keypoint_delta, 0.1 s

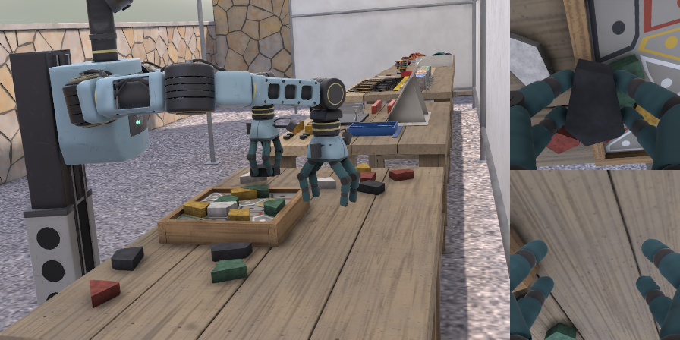R 135 352 1329, 0 100 0, 78 0 -63, 77, tips 19 -47 131, 19 46 131, -19 47 131, -19 -47 131. L 6 352 1663, 0 100 1, -42 1 -91, 28, tips 19 21 131, 19 -23 131, -19 -32 131, -19 31 131. Base. Camera 464, -2 21 98, 100 7 0

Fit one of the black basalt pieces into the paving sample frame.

R500500500497500503504500498t500500500m500500500r500500500 L485500432504501513496501484t500495499i500509498m500509498r500491498 B500500500
